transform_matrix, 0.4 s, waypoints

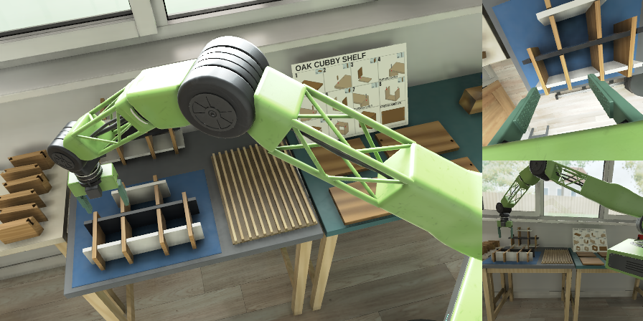R 1036 274 207, 1 0 -100, -70 -71 0, 90. Base. Camera 340 558 1099, 39 -51 -76, -84 -54 -7
matrix: 0.714 -0.700 0.005 1.036 -0.700 -0.714 0.000 0.274 0.004 -0.004 -1.000 0.207; gripper: 0.090
base: 0.000 0.000 0.000

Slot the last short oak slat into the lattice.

matrix: 0.714 -0.700 0.001 1.034 -0.700 -0.714 -0.003 0.271 0.002 0.002 -1.000 0.210
